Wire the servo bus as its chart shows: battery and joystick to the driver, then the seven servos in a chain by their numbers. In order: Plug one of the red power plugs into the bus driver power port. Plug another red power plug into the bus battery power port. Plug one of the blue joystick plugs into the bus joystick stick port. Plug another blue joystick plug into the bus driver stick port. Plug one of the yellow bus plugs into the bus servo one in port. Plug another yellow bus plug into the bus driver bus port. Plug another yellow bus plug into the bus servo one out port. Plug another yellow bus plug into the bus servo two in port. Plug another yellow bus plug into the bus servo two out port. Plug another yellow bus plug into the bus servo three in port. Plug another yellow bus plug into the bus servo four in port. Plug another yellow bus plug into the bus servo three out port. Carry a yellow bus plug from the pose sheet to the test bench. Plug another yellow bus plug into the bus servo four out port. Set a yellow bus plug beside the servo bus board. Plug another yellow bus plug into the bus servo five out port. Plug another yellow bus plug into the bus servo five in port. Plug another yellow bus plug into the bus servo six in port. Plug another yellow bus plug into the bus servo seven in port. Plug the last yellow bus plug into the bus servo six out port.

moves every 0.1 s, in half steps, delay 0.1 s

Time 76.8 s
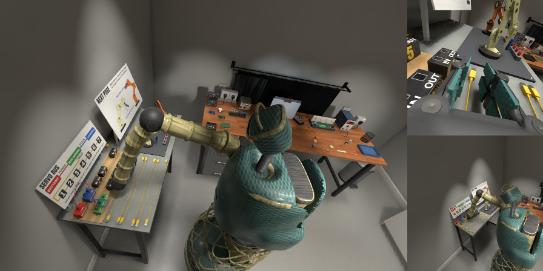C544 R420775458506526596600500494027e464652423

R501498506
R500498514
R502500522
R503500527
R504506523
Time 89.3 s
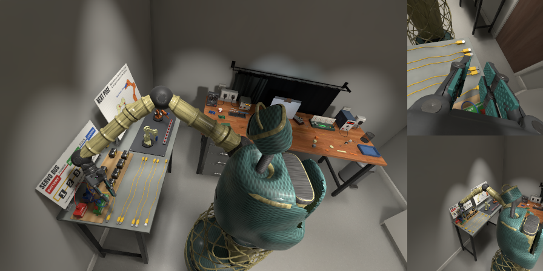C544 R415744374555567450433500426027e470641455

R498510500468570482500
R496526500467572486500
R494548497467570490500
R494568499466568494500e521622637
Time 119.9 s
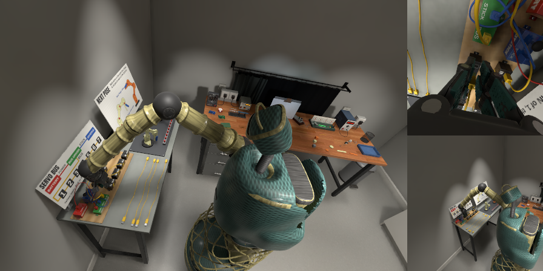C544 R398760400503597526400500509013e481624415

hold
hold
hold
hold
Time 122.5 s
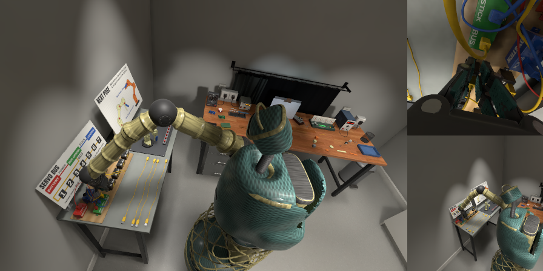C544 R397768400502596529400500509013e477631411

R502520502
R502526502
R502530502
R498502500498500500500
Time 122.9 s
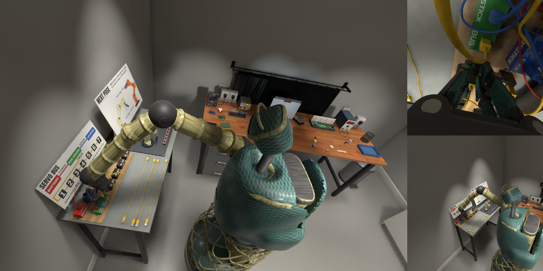C544 R397770400502596529400499509013e477631410

R498502502
hold
hold
hold
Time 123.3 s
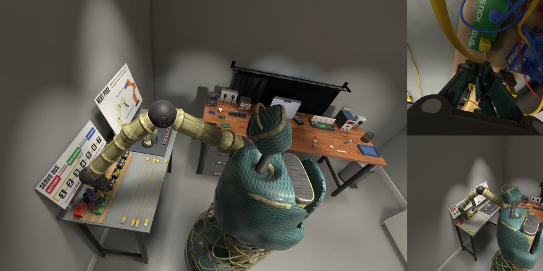C544 R397769400502596529400500510013e477631410

hold
R500500500500500500500
hold
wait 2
R500500500500500500510
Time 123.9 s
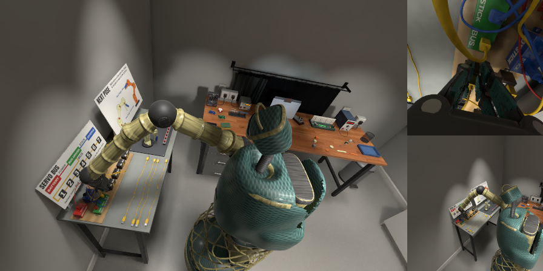C544 R397769400502596529400500510013e477631410

R500500500500500500508
hold
R500500500
R500498500
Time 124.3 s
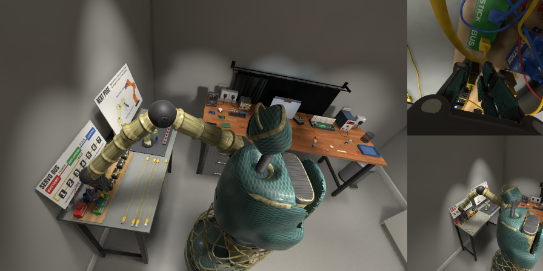C544 R396770400502596529400500510021e477631410

R500480498498500500500
R500456496498498500500
R501418492494496499500
R499386488488494501500e539436549
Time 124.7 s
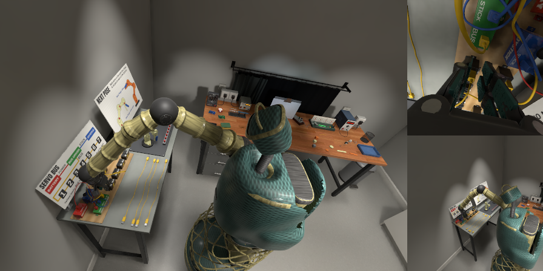C544 R397763400502596528400500509021e479628411

R499396488470484501500e537436585
R501436492448472498500e525456620
R503474494432464494500e503490649
R507492491424462492500e487522666
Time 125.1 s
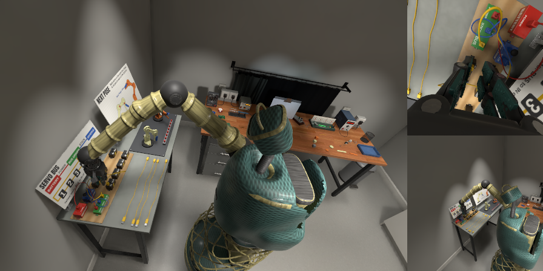C544 R397745397501600501400501493021e486616427

R531500477423468487500e485540655
R559500460421480485506e489544636
R583506445421500485500e498542625
R598514436421520485500e504548627
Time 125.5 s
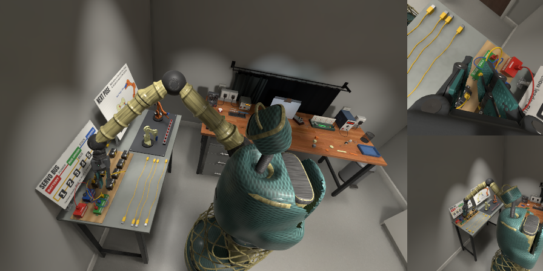C544 R406744391514585449403500474026e484622457

R597534438425532488500e499572637
R591552444428536492500e489612648
R580566451438532495500e480646639
R569578457448528496500e474660608
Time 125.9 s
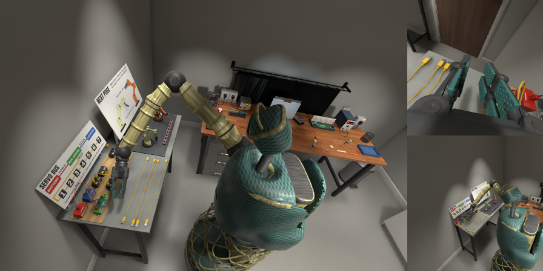C544 R425752378503546411400499496027e483636484

R550582465462520500500e470646567
R527584477480512500500e471616529
R510572485
R503554490
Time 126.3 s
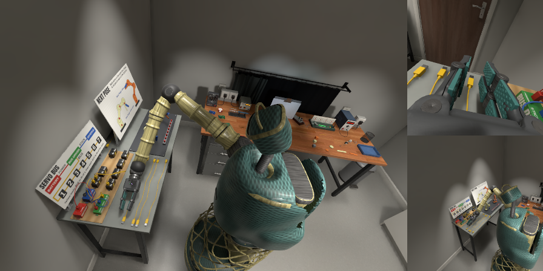C544 R433769371492526404400500509027e477664499

R503532494
hold
hold
hold
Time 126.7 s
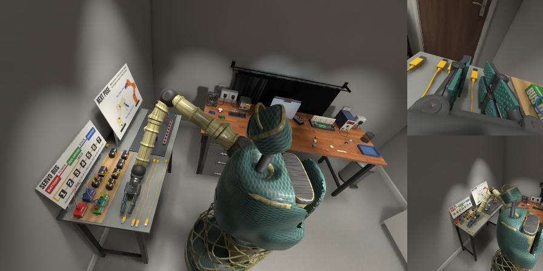C544 R434775371492525404400500509027e475672498

hold
R498500496
R497500492
R496500483
R495498475
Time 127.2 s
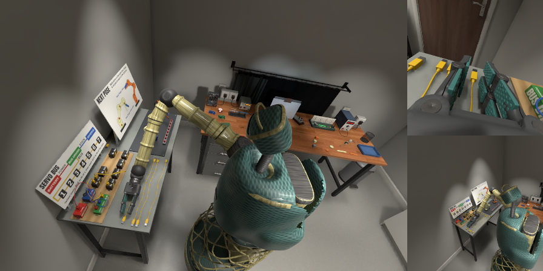C544 R433774370492525404400500509027e474672498

R495500473
R495504477
R498510486
R499512492
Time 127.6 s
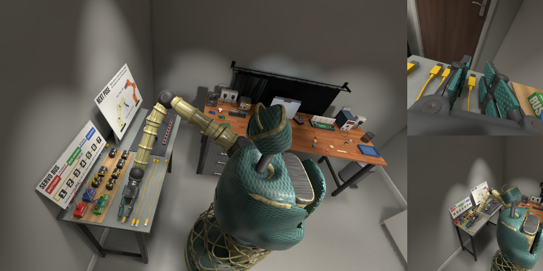C544 R432775365492526404400500509027e472673495

R498510496
R500506498
hold
hold
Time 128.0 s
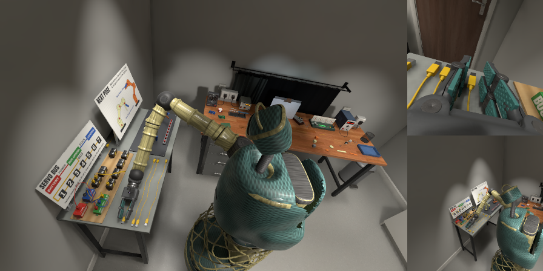C544 R432777364492526404400500509027e471675494

hold
R500500500500500500473
hold
hold
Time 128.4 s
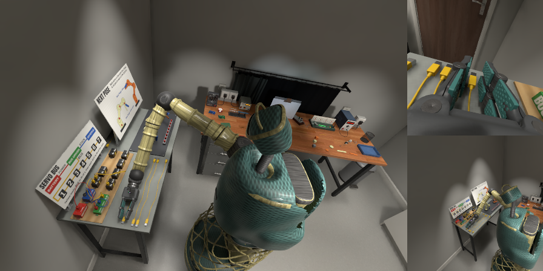C544 R432777364492525404400500509015e471675494

hold
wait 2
R500482498
R500462500
R500430504504496500500
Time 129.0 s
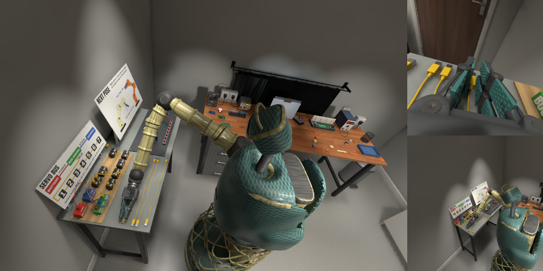C544 R432776364491525404400500509013e471675494

R501406508506488501500
R500400514512476501500
R500408522518464502500
R499414530522456502500
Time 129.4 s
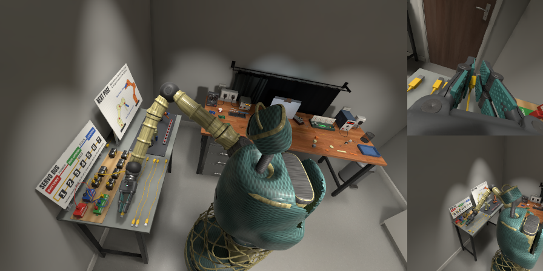C544 R432758366499529404400499500013e476654490

R502416540528444505500
R502424551533432508500
R502450555535428512500
R500478552532426518500
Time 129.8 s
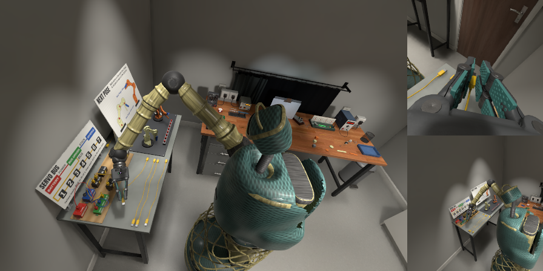C544 R432741375533548418407498462013e482627467

R498496554530426521500
R498502558527428525500
R496502558523428529500
R489500559519428530500
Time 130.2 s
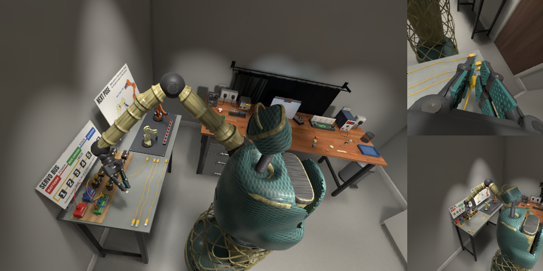C544 R432738387557569455439498421013e483620449

R477502562514428534500
R465502564510428535500
R456502568506428537500
R454500567502428536500
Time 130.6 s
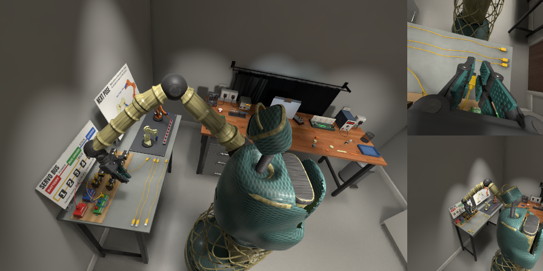C544 R427739400551585492487498401013e486616440

R452500565498428536500
R451500559492428537500
R453502545486428535500e523486567
R452500531482428532500e519498583
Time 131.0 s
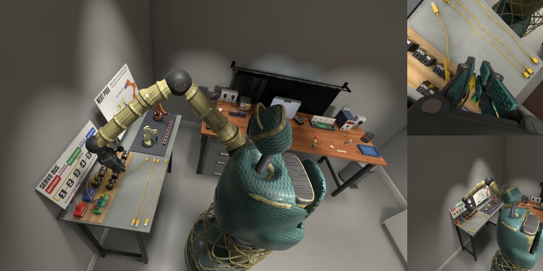C544 R417739414526596510539499408013e490612445

R451500521477428530500
R454502513473430525500
R454514511469430523500
R456530511468432519500
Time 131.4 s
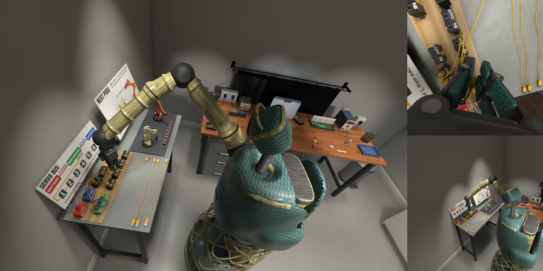C544 R407739418502600501580499441013e493614465

R461552510468436513500
R467570508473446509500
R477578505481464506500
R490572501490482503500
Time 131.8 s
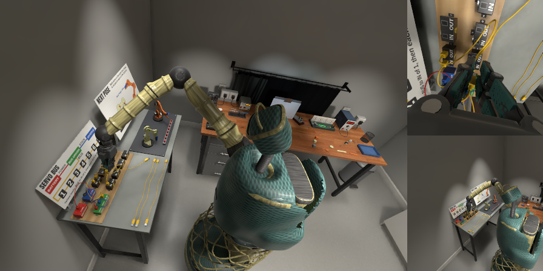C544 R399749420498598479599499483013e487633488

R498552498
R500532498500498502500
R500514500
R502506500
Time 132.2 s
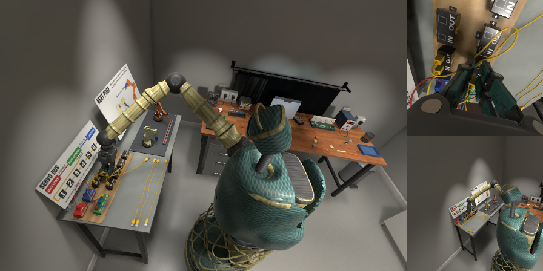C544 R397760421498597474600499491013e483642491

hold
hold
hold
hold
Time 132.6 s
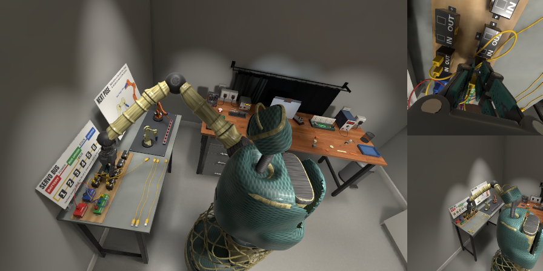C544 R397761421498597474600500491013e483642491

hold
R502500498
R507502495
R509504493
R509504495e500502504
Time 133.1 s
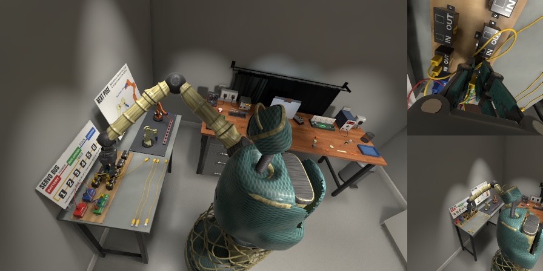C544 R398761420498597474600500491013e483642491

R511504495e502502504
R511504495e502498500
R511504493e500498498
R509502493e500496498
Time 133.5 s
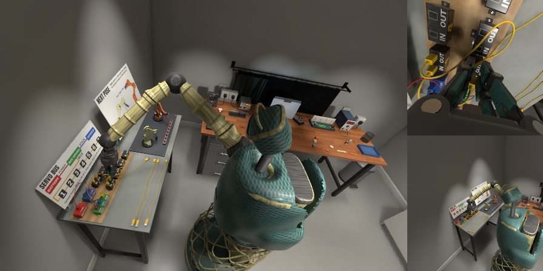C544 R400762419498597474600500491013e483642492

R509504495e500496498
R509504495502500500500e500498498
R511504493e500498496
R511504493
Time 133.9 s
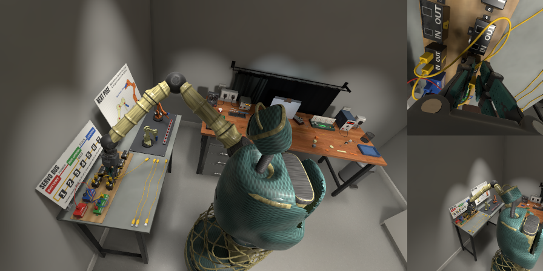C544 R402763418498597475600500491013e483641491

R506506497
R500508498
R498508500
R500506500
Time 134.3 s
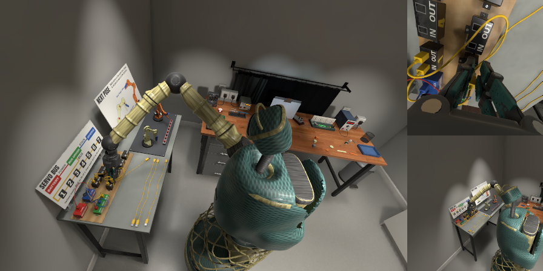C544 R403765418498597475600500491013e483641491

R502506498
hold
R500504500
R500500500
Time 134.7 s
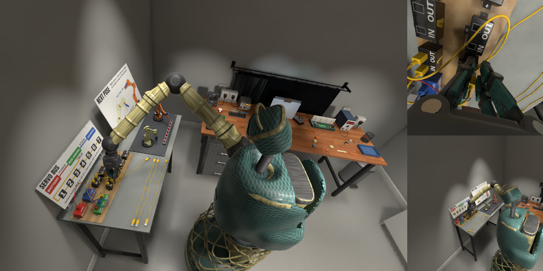C544 R403766417498597475600500491013e483642490

hold
hold
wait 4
R500500500500502500500
hold
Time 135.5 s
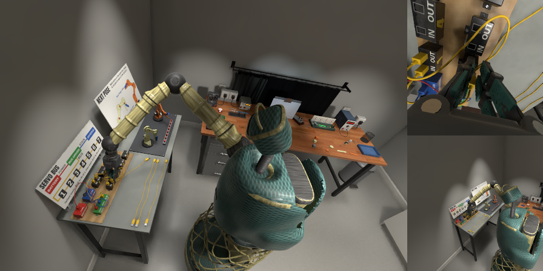C544 R403766418498597475600500491013e483642490

R498498502
R498498504
R495498506
R491500505
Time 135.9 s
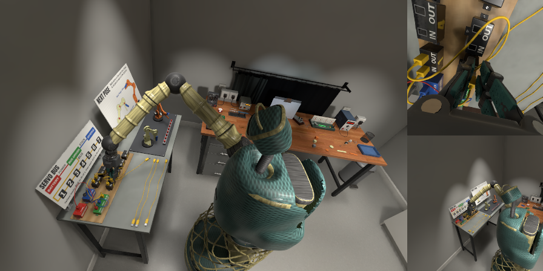C544 R403766418498597475600500490013e483642491

R489500505
R491500505
R491498507
R491498507
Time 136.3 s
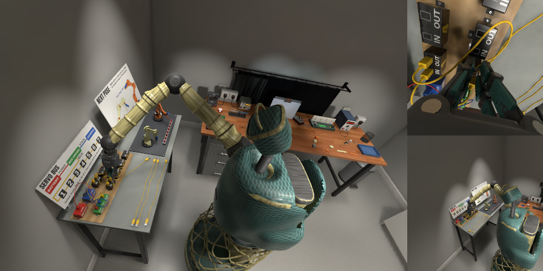C544 R401766419498597475600500490013e483643491

R491500507
R491500505
R491498505
R491498505
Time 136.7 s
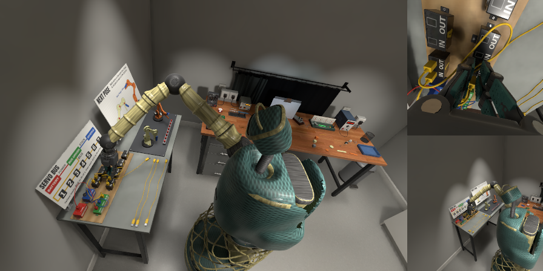C544 R399766421498597475600500490013e482644491

R491500505
R491500505
R494500503
R500500500
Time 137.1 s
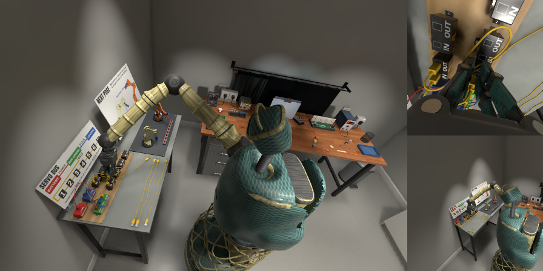C544 R397766422498597475600500490013e482645492

R507500495
R509498493
R509498493
R507500495
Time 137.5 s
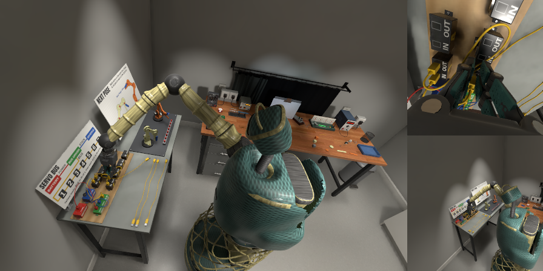C544 R398766422498597475600500490013e482644491

R504500496
hold
R502498498
hold
